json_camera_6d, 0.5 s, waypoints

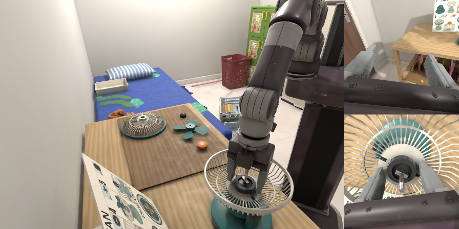R 192 174 549, 4 88 47, 80 26 -54, 66. L 722 130 484, -66 45 -60, -67 -1 74, 94. Base. Camera 564, -5 -88 -48
{"right": {"position": [0.192, 0.174, 0.549], "rotation": [0.600, -0.399, 0.694, 0.799, 0.256, -0.544], "gripper": 0.066}, "left": {"position": [0.722, 0.130, 0.484], "rotation": [-0.321, -0.894, -0.312, -0.675, -0.015, 0.738], "gripper": 0.094}, "base": [0.000, 0.000, 0.000]}

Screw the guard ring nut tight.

{"right": {"position": [0.192, 0.174, 0.549], "rotation": [0.603, -0.401, 0.690, 0.797, 0.259, -0.546], "gripper": 0.045}, "left": {"position": [0.722, 0.130, 0.484], "rotation": [-0.321, -0.895, -0.311, -0.675, -0.014, 0.738], "gripper": 0.094}, "base": [0.000, 0.000, 0.000]}
